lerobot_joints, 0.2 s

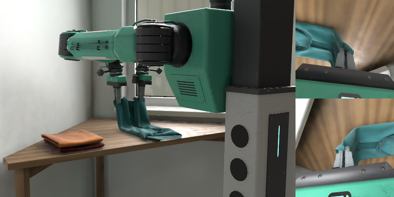R joints 89 24 -94 77 92 -82 -37, 687 -101 134, 0 7 -100, -100 1 0, 4. L joints 91 16 -97 72 94 -81 -34, 687 28 133, 0 -7 -100, 100 0 0, 4. Torso joints 539. Base. Camera -809 863 347, 82 -55 -12, -56 -83 1
{"right_j1.pos": 89.2, "right_j2.pos": 24.4, "right_j3.pos": -93.8, "right_j4.pos": 77.1, "right_j5.pos": 92.4, "right_j6.pos": -82.3, "right_j7.pos": -36.6, "right_grip.pos": 3, "left_j1.pos": 90.7, "left_j2.pos": 15.5, "left_j3.pos": -96.6, "left_j4.pos": 72.2, "left_j5.pos": 94.3, "left_j6.pos": -80.6, "left_j7.pos": -33.7, "left_grip.pos": 4, "t1.pos": 539.0, "forward.pos": 0.0, "left.pos": 0.0, "turn_left.pos": 0.0}

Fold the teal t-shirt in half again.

{"right_j1.pos": 89.9, "right_j2.pos": 26.5, "right_j3.pos": -93.2, "right_j4.pos": 82.9, "right_j5.pos": 92.5, "right_j6.pos": -83.3, "right_j7.pos": -33.0, "right_grip.pos": 0, "left_j1.pos": 91.6, "left_j2.pos": 17.8, "left_j3.pos": -96.0, "left_j4.pos": 78.2, "left_j5.pos": 94.3, "left_j6.pos": -81.5, "left_j7.pos": -29.9, "left_grip.pos": 2, "t1.pos": 539.0, "forward.pos": 0.0, "left.pos": 0.1, "turn_left.pos": 0.0}
